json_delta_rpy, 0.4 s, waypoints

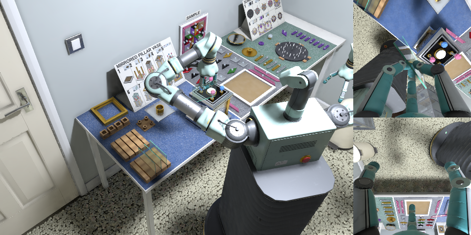R 304 -451 254, 0 0 -100, 0 100 0, 142, tips 0 -82 147, 71 41 147, -71 41 147. L 369 240 342, 3 2 -100, 98 20 3, 0, tips 0 10 146, 6 -5 146, -6 -5 146. Base. Camera -705 610 1329, 67 -15 -73, -21 -98 1

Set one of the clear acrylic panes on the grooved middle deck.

{"right": {"position": {"x": -0.3, "y": -0.4, "z": -0.2}, "thumb": {"thumb_x": 0.0, "thumb_y": 0.1, "thumb_z": 0.0}, "middle": {"middle_x": 0.1, "middle_y": 0.0, "middle_z": 0.0}}, "left": {"position": {"x": 58.1, "y": -124.3, "z": 55.7}, "rotation": {"roll": -0.3, "pitch": -0.8, "yaw": 21.8}, "thumb": {"thumb_x": 0.0, "thumb_y": -11.1, "thumb_z": -5.8}, "index": {"index_x": -12.6, "index_y": 9.1, "index_z": -8.8}, "middle": {"middle_x": 12.0, "middle_y": 8.1, "middle_z": -8.1}}, "base": {"forward": 0.0, "left": -0.1, "turn_left": 0.0}}
